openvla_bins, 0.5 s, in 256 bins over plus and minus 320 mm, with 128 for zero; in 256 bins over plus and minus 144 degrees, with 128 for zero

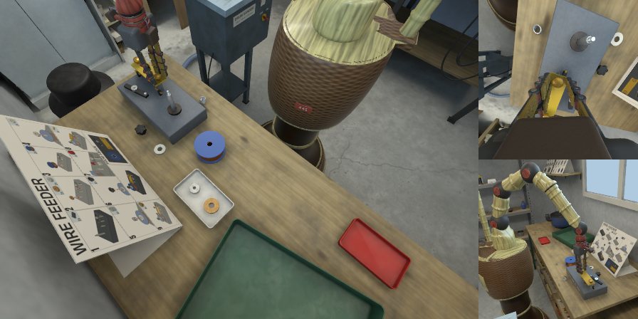R -269 -276 735, -3 44 90, -40 82 -41, 34. Camera 1438, 2 -44 -90

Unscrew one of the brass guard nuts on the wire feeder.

128 128 128 126 153 179 65
